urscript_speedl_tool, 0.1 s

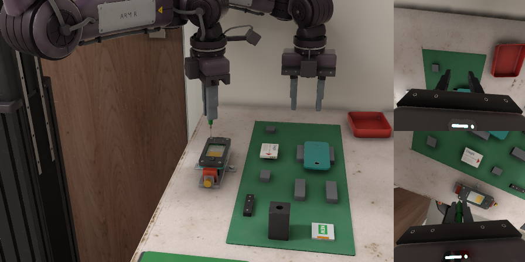R 12 398 938, 0 100 0, 28 0 -96, 13. L 224 431 1039, 0 100 0, 98 0 -20, 42. Base. Camera 496, -2 42 91, 100 4 0

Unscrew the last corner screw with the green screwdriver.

speedl(in_tool([0.006, 0.000, -0.010, 0.00, 0.00, 0.00]), a=5) # right
rq_move(254) # right
speedl(in_tool([0.000, 0.000, 0.000, 0.00, 0.00, 0.00]), a=5) # left
rq_move(158) # left
set_base([0.000, 0.000, 0.00])
